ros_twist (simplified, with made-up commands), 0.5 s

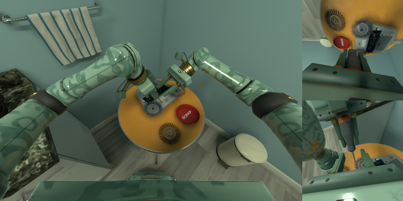R 481 -52 995, -40 76 -50, 89 47 0, 48. L 456 -7 999, 21 -40 -89, 88 47 0, 32. Base. Head 0 52. Camera 154 0 1335, 61 0 -79, 0 -100 0

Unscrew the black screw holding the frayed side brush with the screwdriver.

right_twist: {linear: {x: 0.104, y: -0.043, z: -0.094}, angular: {x: -0.35, y: -0.21, z: -0.30}}
right_gripper: {position: 0.021}
left_twist: {linear: {x: 0.019, y: 0.035, z: -0.017}, angular: {x: 0.35, y: 0.20, z: 0.00}}
left_gripper: {position: 0.000}
cmd_vel: {linear: {x: 0.000, y: 0.000}, angular: {z: 0.000}}
head: {pan: 0.00, tilt: 0.00}
